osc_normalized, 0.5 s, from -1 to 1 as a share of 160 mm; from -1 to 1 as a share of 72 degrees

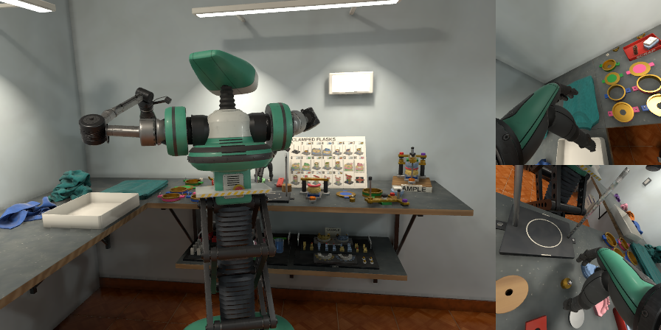R 479 -228 59, 0 1 -100, -62 78 1, 84, tips 15 -3 124, 24 96 126, 6 97 125, -10 40 66, -22 39 60. L 398 332 335, 0 1 -100, -100 -1 0, 96, tips 15 12 123, 21 -106 124, 4 -106 125, -13 -107 122, -28 -104 102. Base. Camera -1461 141 523, 97 -14 -19, -15 -99 -3

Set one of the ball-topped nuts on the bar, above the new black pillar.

[0.020, -0.014, -0.223, 0.000, 0.000, 0.000, -0.12, 0.000, 0.114, 0.001, -0.001, -0.094, 0.001, 0.005, -0.110, 0.000, 0.000, 0.000, 0.000, 0.000, 0.000, 0.000, 0.000, 0.000, 0.000, 0.000, 0.000, 0.000, -1.00, 0.000, 0.000, 0.000, 0.000, 0.000, 0.000, 0.000, 0.000, 0.000, 0.000, 0.000, 0.000, 0.000, 0.000, 0.000, 0.000, 0.000, 0.000]
